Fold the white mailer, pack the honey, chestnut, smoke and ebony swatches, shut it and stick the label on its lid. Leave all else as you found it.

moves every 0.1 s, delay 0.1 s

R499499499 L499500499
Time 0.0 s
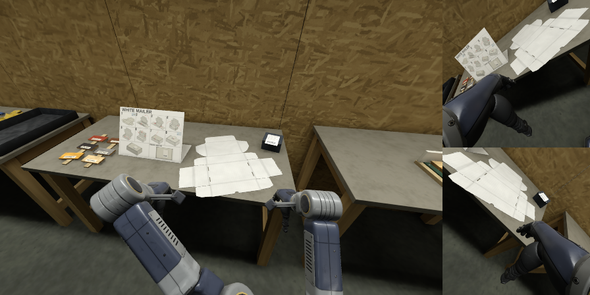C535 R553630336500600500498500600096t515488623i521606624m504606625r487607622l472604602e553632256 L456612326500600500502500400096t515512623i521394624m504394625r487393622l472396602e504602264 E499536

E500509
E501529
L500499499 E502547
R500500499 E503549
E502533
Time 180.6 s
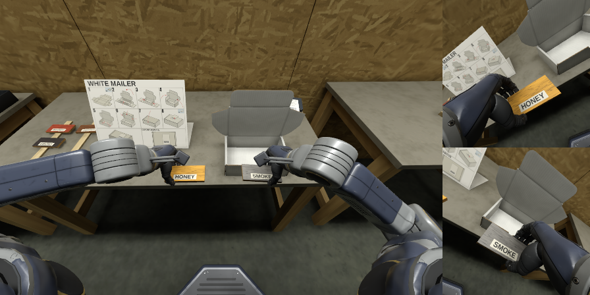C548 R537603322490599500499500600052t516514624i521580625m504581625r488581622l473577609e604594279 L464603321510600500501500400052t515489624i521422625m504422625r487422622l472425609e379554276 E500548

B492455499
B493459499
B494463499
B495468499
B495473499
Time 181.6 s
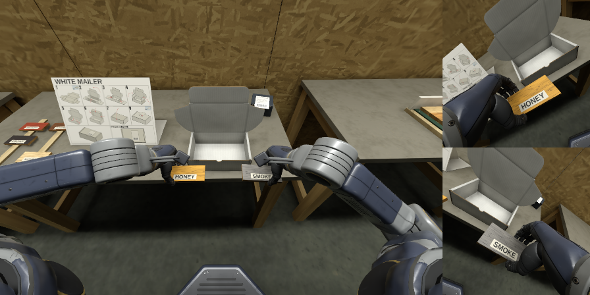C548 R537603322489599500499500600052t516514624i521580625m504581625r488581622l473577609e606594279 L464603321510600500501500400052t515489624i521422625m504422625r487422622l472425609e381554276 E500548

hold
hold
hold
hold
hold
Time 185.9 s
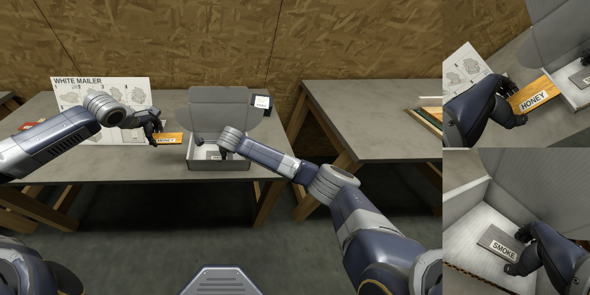C548 R503637368500600500500500600068t515505625i521588626m504588625r488589622l473588610e574592304 L439605362510599500501500400052t516489624i522422625m503422625r487423622l472425609e382558275 E500548

Rl499503499
R501491499
R501477499
R501464499l500499500e501484509
R500456499l500499501e500479511
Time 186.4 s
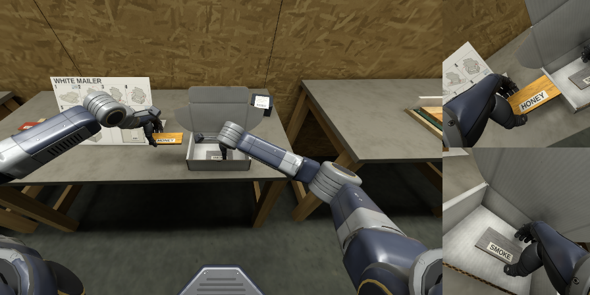C548 R504630367500600500500500600069t515505625i521588626m504588625r488589622l472590609e574591305 L439605362510599500501500400052t515489624i522422625m503422625r487422622l472425609e382558275 E500548

R503453497e501479510 L513499499
R507453492t500501500e505481507 L535500501
R516460484500500501500l500501500e514488500 L550500502
R525471476500499502500e524496492 L555500502
R531478470500499503500e530501486 L555501502
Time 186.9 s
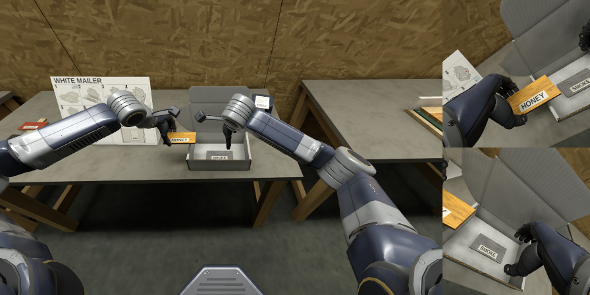C548 R508607363499600501499499600068t515505625i521589626m504588625r488589622l472590609e578581309 L455606363510599500501500400052t515489624i522422625m503422625r487422622l472425609e388557283 E500548

R533480467499500503500e531504483 L554501502
R533482466499500503500e528504482 L552501502
R532483466e527504481 L551503502
R532482466499500502500e526504479 L542512503
R532482467499500503500e527501477 L527527503
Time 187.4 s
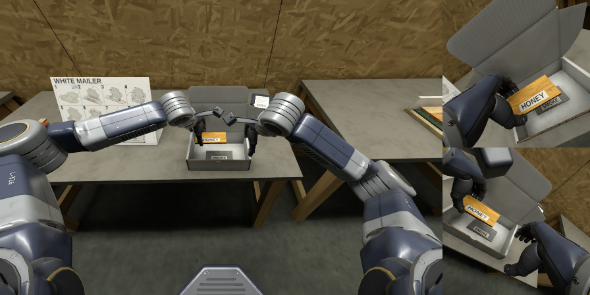C548 R526596345494600501499499600068t515505625i521589626m504588625r488589622l472590609e594582299 L484607365510599500501500400052t515489624i522422625m503422625r487422622l472425609e405556302 E500548

R532482467500500503500e533489474 L513537503i499511498m501506498r501503500
R532482466500500502500e539479469 L504540502
R524486473499500502500e529484474 L500537501
R510493487 L499531501
R501498498 L499525501
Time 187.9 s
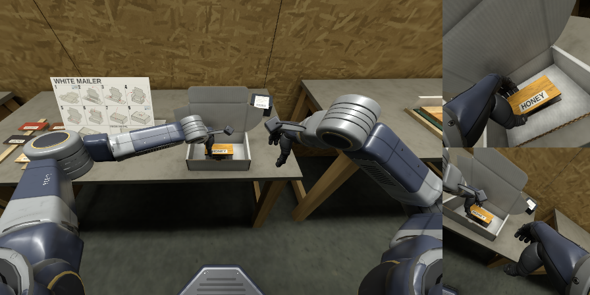C548 R541587330489599501499499600068t515505625i521589626m504588625r488589622l472590609e611577285 L489627367510599500501500400052t515489624i521422625m504422625r488422622l472425609e412566306 E500548

R499500501 L499520500
L499513499
hold
hold
L500499499
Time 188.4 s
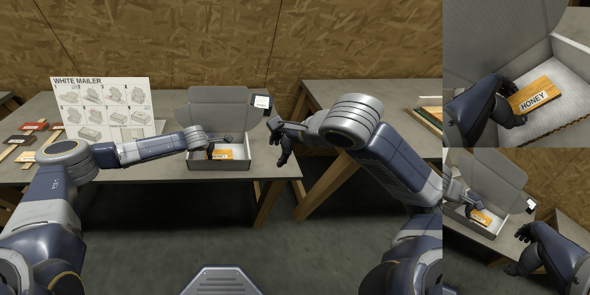C548 R541587330489599500499500600068t515505625i521589626m504588625r488589622l472590609e612577285 L489635367510599500501500400052t515489624i521422625m504422624r488422622l472425609e414571305 E500548

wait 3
R499499499
hold
hold
R499500499 Lt500483498i500508499m501505499r500502500
Lt500494500i500503500m500502500r500501500
Lt500501500i500499500m500499500r500499500l500499500
Lt500502500i500498500m500498500r500498500l500497500
Lt500503500i500497500m500497500r500496500l500496500
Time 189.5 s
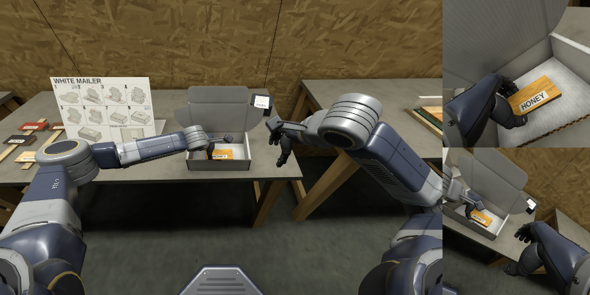C548 R541588330489599500499500600068t515505625i521589626m504588625r488589622l472590609e612577285 L489635368510599500501500400055t515491624i521421625m504421625r488421622l472425609e414571305 E500548

Lt500504500i500496500m500496500r500495500l500495500
Lt500505500i500493500m500493500r500491500l500487500
Lt500503500i500494500m500493500
Lt500501500l501493499
hold
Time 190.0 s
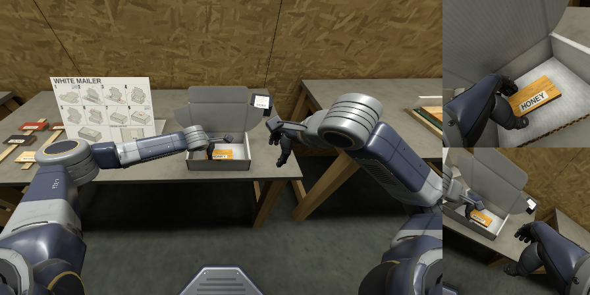C548 R541588330489599500499500600068t515505625i521589626m504588625r488589622l472590609e612577285 L489635368510599500501500400068t515496624i521413625m504413625r488412622l472411609e414571305 E500548

L499497499t500499500
L499483499e499489502
L500467499e498481503
L500455499e498477503
L498451497e495475501
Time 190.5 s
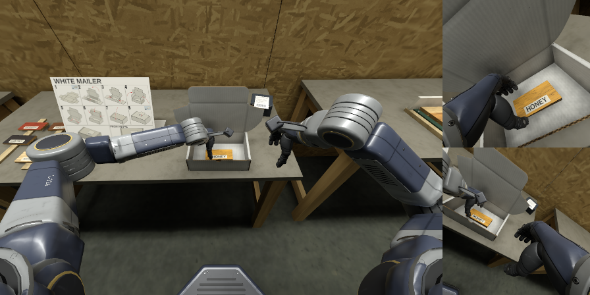C548 R541588330489599500499500600068t515505625i521589626m504588625r488589622l472590609e612577285 L489626367510599500501500400068t515495624i521412625m504412625r488411622l473410609e413567306 E500548

L492453489e490475497
L484458479e481480490
L476467470e473484483
L471476464e470488477
L469479462e469488473
